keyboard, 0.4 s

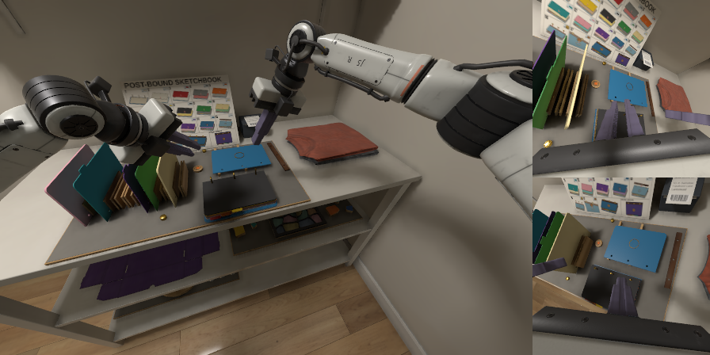R -29 262 471, -41 89 17, 85 31 44, 0. L -203 259 417, 22 67 71, 73 -59 33, 16. Base. Camera 438, 0 66 75, 100 0 0

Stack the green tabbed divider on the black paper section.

L> a53 r35 s10 k13 e6 j10
